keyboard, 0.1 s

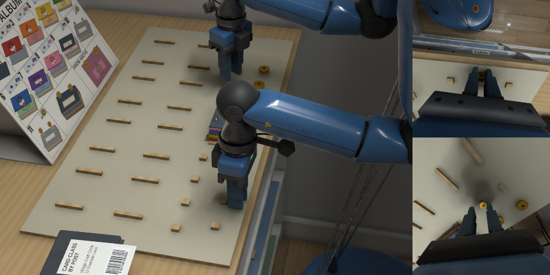R 37 866 1378, 0 100 0, 72 0 69, 26. L 38 893 968, 0 100 0, -31 0 -95, 17. Base. Camera 918, -1 61 79, 100 2 0

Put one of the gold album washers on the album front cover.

R> d1 w1 q3 L> a1 r16 w6 x4
